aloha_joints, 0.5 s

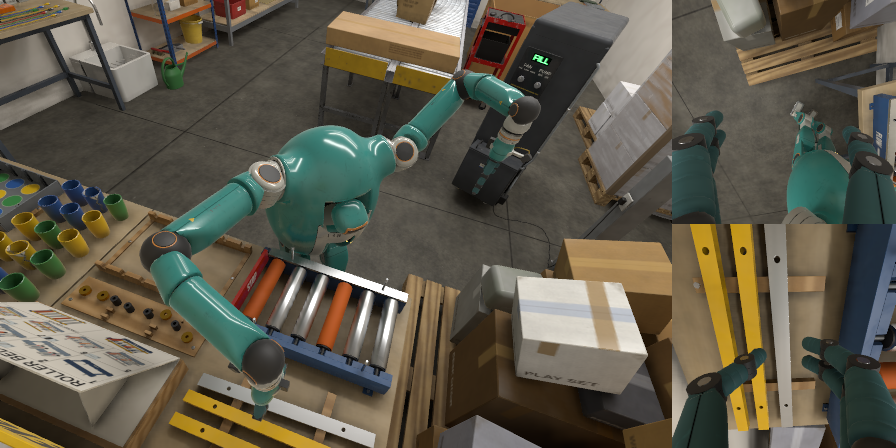R joints 87 81 -73 88 -79 87 70, 494 -389 119, -3 3 -100, -72 69 4, 39, tips 0 -28 145, 12 28 147, -12 27 147. L joints 63 133 -28 117 -47 99 -43, 253 418 337, 0 0 -100, 45 -89 0, 126, tips 0 75 145, 12 -74 147, -12 -74 147. Torso joints 468. Base. Camera 698 -438 930, -55 39 -73, 46 88 12
[1.096, 2.325, -0.493, 2.040, -0.818, 1.730, -0.755, 1.00, 0.000, 0.075, 0.145, 0.012, -0.074, 0.147, -0.012, -0.074, 0.147, 1.517, 1.415, -1.280, 1.539, -1.384, 1.512, 1.222, 0.31, 0.000, -0.028, 0.145, 0.012, 0.028, 0.147, -0.012, 0.027, 0.147, 0.468, 0.000, 0.000, 0.000]

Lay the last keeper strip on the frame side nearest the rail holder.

[1.097, 2.326, -0.493, 2.040, -0.818, 1.730, -0.755, 1.00, 0.000, 0.075, 0.145, 0.012, -0.074, 0.147, -0.012, -0.074, 0.147, 1.436, 1.260, -1.314, 1.458, -1.472, 1.389, 1.272, 0.30, 0.000, -0.026, 0.145, 0.012, 0.026, 0.147, -0.012, 0.025, 0.147, 0.468, 0.000, 0.000, 0.000]
